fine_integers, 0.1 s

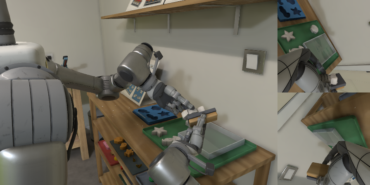R 536 -175 187, 76 27 59, 50 34 -80, 20, tips 15 26 134, 16 76 135, 7 49 68, -11 46 61. L 528 -126 216, 33 -87 -36, -56 -49 67, 15, tips 15 -28 134, 17 -72 135, 7 -48 68, -11 -47 60. Base. Camera 55 -554 480, 51 80 -31, 83 -55 -4
53579,-17515,18721,-7573,6255,-9961,1979,1463,2627,13351,1568,7576,13496,677,4875,6776,-1098,4623,6055,52833,-12552,21566,19717,-4071,7455,1550,1496,-2831,13355,1682,-7151,13537,673,-4849,6761,-1103,-4664,6020,0,0,0

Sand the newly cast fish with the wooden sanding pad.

53865,-17428,18934,-7491,6271,-9956,459,1263,5927,12151,2079,4460,12418,676,4900,6855,-1090,4618,6088,55804,-14766,22454,19710,-4070,7331,37,1696,-5731,12355,2211,-3827,12092,671,-4854,6759,-1104,-4667,6013,2,14,1
